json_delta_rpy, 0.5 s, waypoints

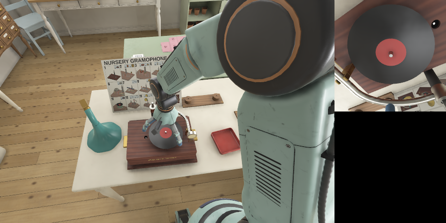R 381 157 169, 0 0 -100, 88 48 -1, 142, tips 0 -93 139, 80 47 140, -81 47 140. Base. Head -8 54. Camera 43 200 759, 58 -8 -81, -14 -99 0

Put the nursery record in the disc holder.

{"arm": {"position": {"x": 0.9, "y": 0.1, "z": -50.3}, "rotation": {"roll": 0.1, "pitch": 0.0, "yaw": 0.0}, "thumb": {"thumb_x": 0.0, "thumb_y": 0.1, "thumb_z": 0.1}, "index": {"index_x": 0.4, "index_y": -0.5, "index_z": -0.2}, "middle": {"middle_x": -0.3, "middle_y": 0.3, "middle_z": -0.2}}, "head": {"pan": -0.2, "tilt": 0.0}}
